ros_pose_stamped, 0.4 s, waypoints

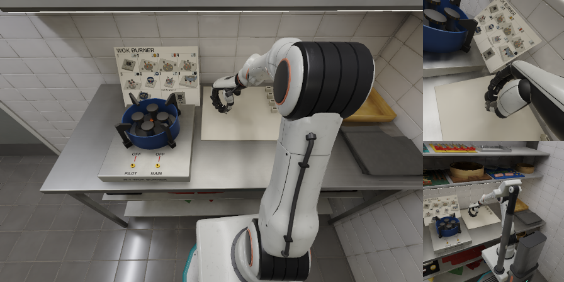R 680 33 99, 1 0 -100, 82 58 1, 30, tips 21 39 176, 34 90 178, 9 91 178, -15 61 79, -31 59 72. Base. Camera 16 149 711, 60 -6 -80, -10 -100 0
pose: {position: {x: 0.6805, y: 0.0332, z: 0.0990}, orientation: {x: 0.461, y: 0.887, z: 0.004, w: 0.006}}
gripper: {position: 0.0297}
thumb: {thumb_x: 0.0211, thumb_y: 0.0395, thumb_z: 0.1763}
index: {index_x: 0.0339, index_y: 0.0902, index_z: 0.1777}
middle: {middle_x: 0.0091, middle_y: 0.0908, middle_z: 0.1776}
ring: {ring_x: -0.0146, ring_y: 0.0609, ring_z: 0.0795}
little: {little_x: -0.0312, little_y: 0.0594, little_z: 0.0721}
base: {forward: 0.0000, left: 0.0000, turn_left: 0.000}

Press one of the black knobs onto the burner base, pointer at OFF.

pose: {position: {x: 0.5363, y: 0.0711, z: 0.1148}, orientation: {x: 0.414, y: 0.910, z: 0.002, w: -0.003}}
gripper: {position: 0.0145}
thumb: {thumb_x: 0.0245, thumb_y: 0.0735, thumb_z: 0.1651}
index: {index_x: 0.0316, index_y: 0.0740, index_z: 0.1720}
middle: {middle_x: 0.0083, middle_y: 0.0741, middle_z: 0.1707}
ring: {ring_x: -0.0150, ring_y: 0.0612, ring_z: 0.0794}
little: {little_x: -0.0303, little_y: 0.0590, little_z: 0.0725}
base: {forward: 0.0001, left: 0.0002, turn_left: 0.000}
